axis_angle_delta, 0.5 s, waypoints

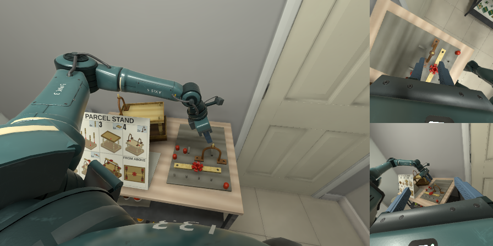R 343 -233 1201, 45 89 -7, 88 -45 -12, 110. L 483 196 1001, 24 -27 -93, -76 -65 -1, 35. Base. Head 34 40. Camera 100 48 1411, 63 43 -65, 56 -83 0

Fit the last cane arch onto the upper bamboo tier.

right position: 0.0 0.0 0.0
left position: 1.8 -2.3 -6.8; rotation: -0.60 0.80 0.11 0.4
base: 0.0 0.0 0.0
head: -0.2 -0.1
